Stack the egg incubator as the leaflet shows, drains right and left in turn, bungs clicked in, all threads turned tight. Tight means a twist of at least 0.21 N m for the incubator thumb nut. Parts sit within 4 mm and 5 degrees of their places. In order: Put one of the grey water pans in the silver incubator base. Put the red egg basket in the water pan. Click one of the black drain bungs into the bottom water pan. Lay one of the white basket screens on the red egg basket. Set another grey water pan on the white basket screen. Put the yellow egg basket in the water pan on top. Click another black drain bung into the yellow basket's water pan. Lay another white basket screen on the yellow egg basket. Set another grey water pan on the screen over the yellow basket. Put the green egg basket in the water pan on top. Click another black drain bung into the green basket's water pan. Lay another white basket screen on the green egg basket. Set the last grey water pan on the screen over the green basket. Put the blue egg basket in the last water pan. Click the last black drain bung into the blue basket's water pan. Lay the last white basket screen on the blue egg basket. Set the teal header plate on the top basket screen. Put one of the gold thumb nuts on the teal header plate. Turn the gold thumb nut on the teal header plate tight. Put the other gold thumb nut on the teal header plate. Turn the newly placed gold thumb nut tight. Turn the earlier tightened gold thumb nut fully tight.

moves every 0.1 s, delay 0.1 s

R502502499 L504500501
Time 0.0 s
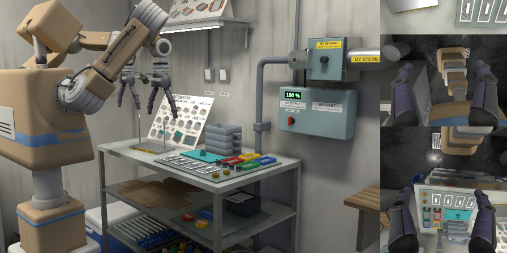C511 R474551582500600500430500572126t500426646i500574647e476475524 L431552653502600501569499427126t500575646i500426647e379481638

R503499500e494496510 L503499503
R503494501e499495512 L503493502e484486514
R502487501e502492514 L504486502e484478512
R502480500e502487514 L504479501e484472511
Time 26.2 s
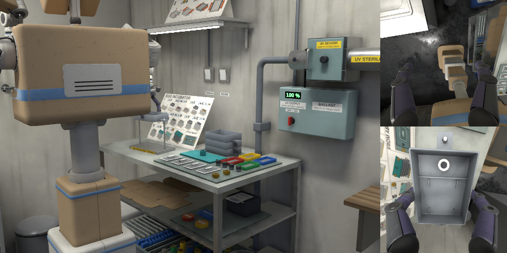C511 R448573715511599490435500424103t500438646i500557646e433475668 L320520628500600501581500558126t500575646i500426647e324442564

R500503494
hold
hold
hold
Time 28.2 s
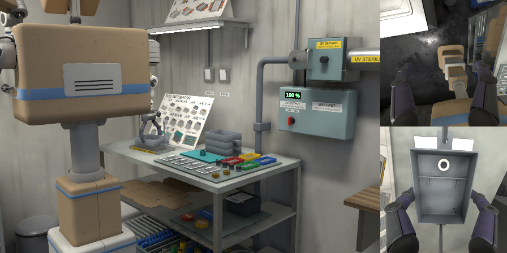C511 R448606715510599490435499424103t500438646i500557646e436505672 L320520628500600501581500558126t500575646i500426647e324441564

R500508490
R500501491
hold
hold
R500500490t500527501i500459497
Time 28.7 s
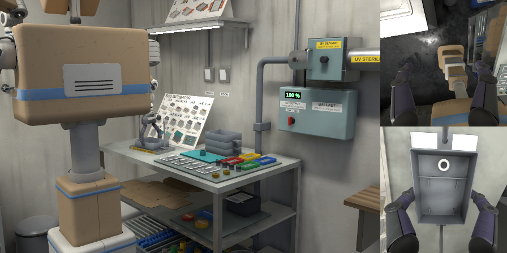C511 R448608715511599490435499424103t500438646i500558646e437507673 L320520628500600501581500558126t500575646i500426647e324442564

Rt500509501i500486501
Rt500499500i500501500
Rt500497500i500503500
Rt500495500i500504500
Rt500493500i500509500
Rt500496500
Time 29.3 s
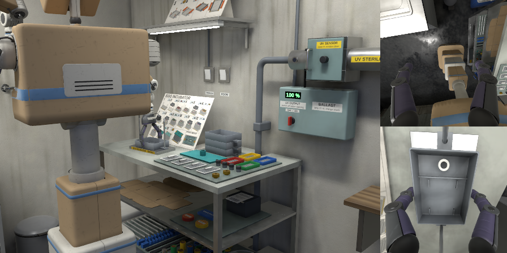C511 R448608715511599489435499424112t500433646i500562646e437507673 L320520628500600501581500558126t500575646i500426647e324442564

Rt500499500i500505500
R501500490t500502500
Ri500499500
R500498490
R500488491
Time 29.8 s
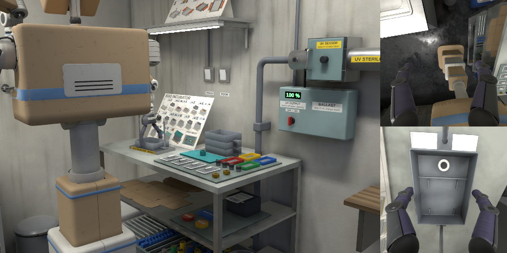C511 R448608715510599489435499424120t500431646i500568646e437507673 L320520628500600501581500558126t500575646i500426647e324442564

R500475491500499500500
R500461491
R500451491
R500445492
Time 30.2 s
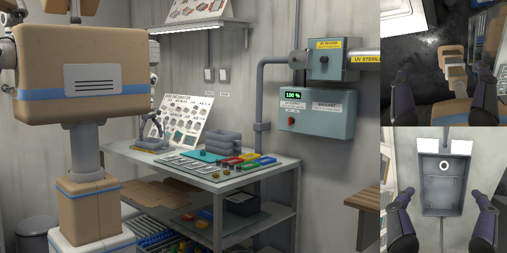C511 R448596716510599491435500424120t500431645i500568646e431496671 L320520628500600501581500558126t500575646i500426647e324442564

R502446491
R506445489499499500500
R511451485499496500500
R523465475499490501500
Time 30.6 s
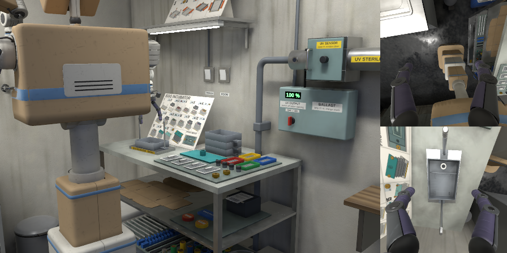C511 R449573715510599492436500423120t500431645i500568646e428481667 L320520628500600500581500558126t500575646i500426647e324442564

R536483465500485501500e495492495
R544498460500482501500e498497498
R546504460500481501500e504503503
R546509462500481501500
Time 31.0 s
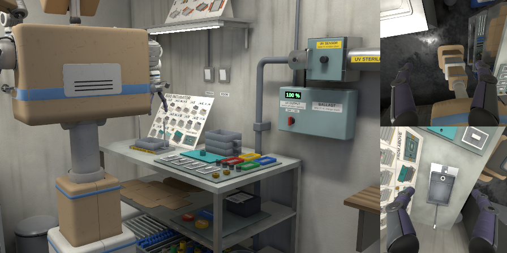C511 R463567702510599495453500411120t500431646i500568646e425477665 L320520628500600501581500558126t500575646i500426647e324442564

R546513463500481501500
R545515464500481501500
R545517465500481501500
R545517466500481501500e529515515
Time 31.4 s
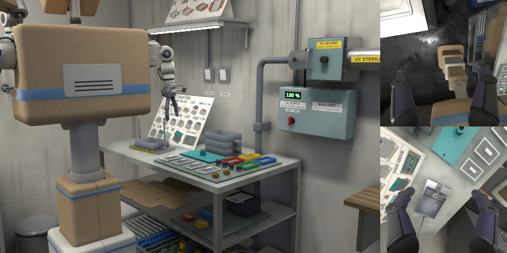C511 R482572688509600498479500402120t500431646i500568646e433484671 L320520628500600501581500558126t500575646i500426647e324442564

R546518465500480501500e536509514
R546518465500480502500e539511513
R545519466500481502500e541518510
R545518466500482501500
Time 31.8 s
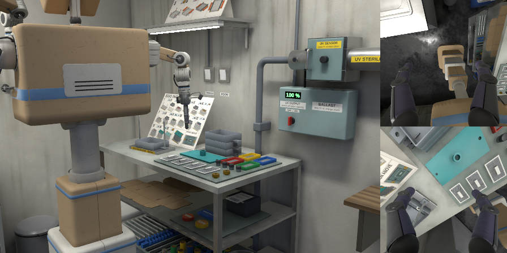C511 R500580675506600500506500400120t500431645i500568646e455489677 L320520628500600501581500558126t500575646i500426647e324442564

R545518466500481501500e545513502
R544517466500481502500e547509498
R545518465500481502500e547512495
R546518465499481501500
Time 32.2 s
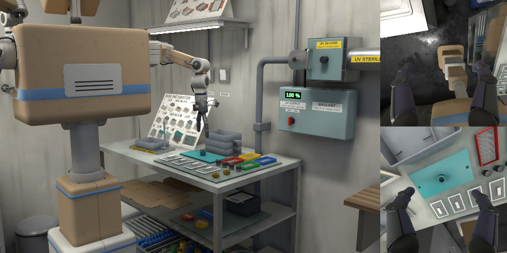C511 R519588662503600501532500405120t500431646i500568646e480495676 L320520628500600501581500558126t500575646i500426647e324442564

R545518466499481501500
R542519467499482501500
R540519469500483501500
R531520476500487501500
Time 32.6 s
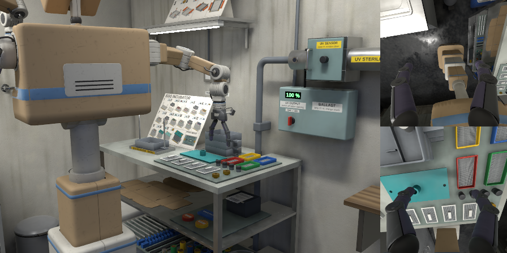C511 R537596649501600501556500417120t500431646i500568646e502501666 L320520628500600501581500558126t500575646i500426647e324442564

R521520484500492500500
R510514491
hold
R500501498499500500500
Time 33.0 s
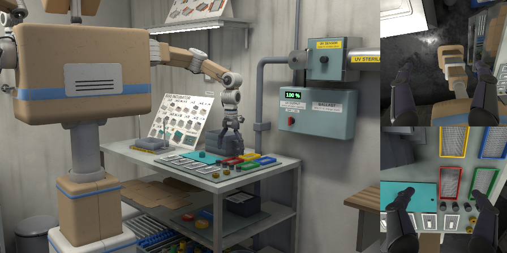C511 R545602644500600501565501424120t500431646i500568646e509503661 L320520628500600501581500558126t500575646i500426647e324442564

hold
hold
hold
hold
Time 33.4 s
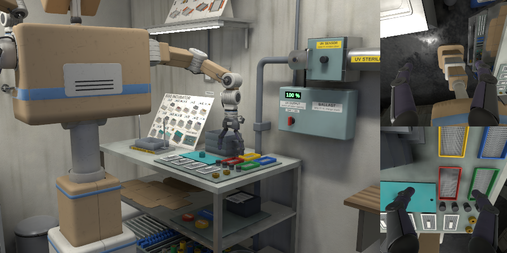C511 R545602644500600500565500424120t500431646i500568646e509503661 L320520628500600501581500558126t500575646i500426647e324442564

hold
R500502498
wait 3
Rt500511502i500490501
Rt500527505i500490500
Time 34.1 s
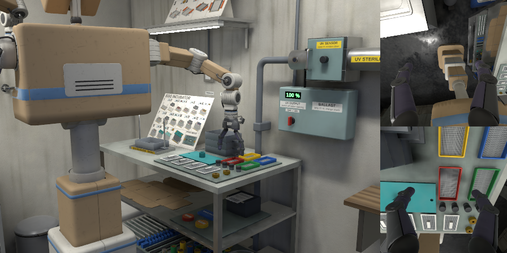C511 R545603644500600500565500424116t500433646i500566646e509503661 L320520628500600501581500558126t500575646i500426647e324442564

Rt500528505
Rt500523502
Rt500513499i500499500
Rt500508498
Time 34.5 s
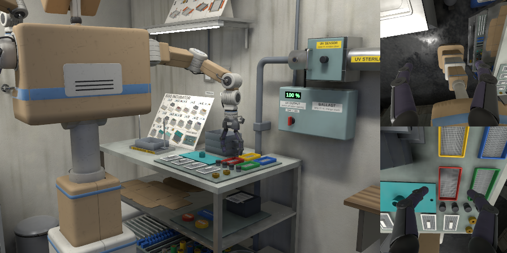C511 R545603644500600500565500424078t500463650i500557646e509503661 L320520628500600501581500558126t500575646i500426647e324442564

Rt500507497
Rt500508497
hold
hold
